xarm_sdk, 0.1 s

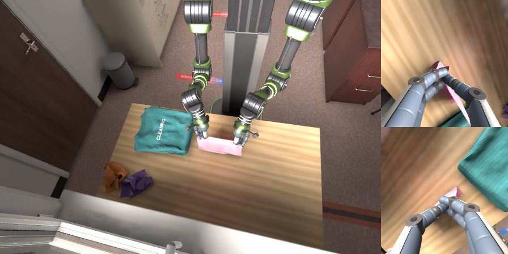R 516 -153 984, 24 0 -97, -65 -74 -16, 0, tips 0 0 143, 12 -2 145, -12 4 147. L 516 50 983, 24 7 -97, 81 -57 16, 0, tips 0 5 145, 12 -3 147, -12 -1 147. Base. Camera 951 5 2022, -41 -19 -89, -21 97 -11
right.set_servo_cartesian([516.0, -152.8, 983.6, -170.7, -10.2, -43.0])
right.set_gripper_position(0)
right.move_thumb(0.0, -0.4, 143.2)
right.move_index(11.5, -1.7, 144.6)
right.move_middle(-11.5, 3.9, 146.7)
left.set_servo_cartesian([516.0, 49.5, 983.1, 170.7, -11.0, 56.7])
left.set_gripper_position(0)
left.move_thumb(0.0, 5.1, 144.8)
left.move_index(11.5, -2.6, 147.3)
left.move_middle(-11.5, -0.6, 146.7)
base.move(0.0, 0.0, 0.0)

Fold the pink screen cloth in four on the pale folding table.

right.set_servo_cartesian([537.9, -152.9, 965.6, -171.7, -8.9, -42.8])
right.move_thumb(0.0, 24.7, 125.5)
right.move_index(11.5, -21.2, 132.3)
right.move_middle(-11.5, -20.4, 132.4)
left.set_servo_cartesian([538.1, 49.4, 965.3, 172.0, -10.0, 56.5])
left.move_thumb(0.0, -24.7, 124.5)
left.move_index(11.5, 23.7, 131.6)
left.move_middle(-11.5, 23.8, 131.6)
